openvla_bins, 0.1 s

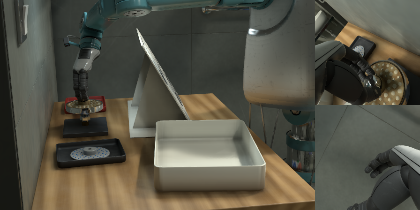R 377 -112 1979, -35 71 61, -22 -70 68, 70, tips 15 4 125, 21 89 125, 4 90 125. L -220 -29 1494, 2 96 26, 9 -26 96, 21, tips 16 -29 124, 22 -65 125, 4 -65 125. Base. Camera 465, -2 -97 -26

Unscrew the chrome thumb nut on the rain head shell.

128 128 128 128 128 128 185 128 128 128 128 128 128 128 128 128 128 128 128 128 131 129 18 128 135 130 128 123 129 127 126 128 128 128 128
